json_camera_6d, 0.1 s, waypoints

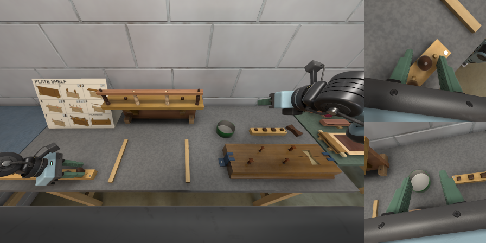R 323 -73 457, -6 -9 99, 100 -6 6, 46. L -444 208 526, 42 38 82, 53 63 -57, 41. Base. Head 0 47. Camera 1400, 0 -68 -73
{"right": {"position": [0.323, -0.073, 0.457], "rotation": [-0.052, -0.994, -0.091, 0.997, -0.058, 0.056], "gripper": 0.046}, "left": {"position": [-0.444, 0.208, 0.526], "rotation": [0.734, -0.676, -0.062, 0.532, 0.630, -0.567], "gripper": 0.041}, "base": [0.000, 0.000, 0.000], "head": [0.000, 0.820]}

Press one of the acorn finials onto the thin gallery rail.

{"right": {"position": [0.322, -0.073, 0.456], "rotation": [-0.052, -0.994, -0.091, 0.997, -0.058, 0.056], "gripper": 0.046}, "left": {"position": [-0.443, 0.209, 0.528], "rotation": [0.730, -0.680, -0.061, 0.532, 0.622, -0.575], "gripper": 0.041}, "base": [0.000, 0.000, 0.000], "head": [-0.008, 0.823]}
